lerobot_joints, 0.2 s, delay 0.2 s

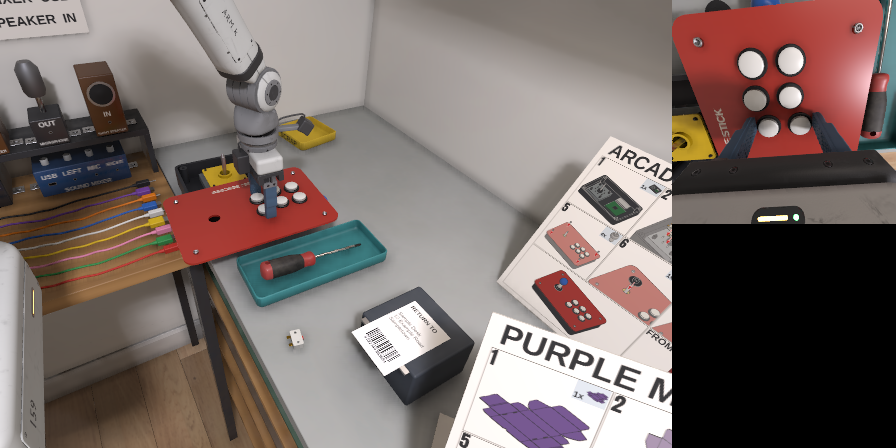R joints -31 47 101 0 32 -149, 530 283 69, 1 0 -100, 0 -100 0, 71. Torso joints 570. Base. Camera 316 -346 554, 40 66 -63, 88 -48 6
{"j1.pos": -31.0, "j2.pos": 46.9, "j3.pos": 101.0, "j4.pos": -0.1, "j5.pos": 31.6, "j6.pos": -148.7, "grip.pos": 65, "t1.pos": 570.1, "forward.pos": 0.0, "left.pos": 0.0, "turn_left.pos": 0.0}

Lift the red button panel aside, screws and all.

{"j1.pos": -31.0, "j2.pos": 47.9, "j3.pos": 101.0, "j4.pos": 0.0, "j5.pos": 30.6, "j6.pos": -149.2, "grip.pos": 78, "t1.pos": 570.2, "forward.pos": -0.1, "left.pos": 0.0, "turn_left.pos": 0.0}
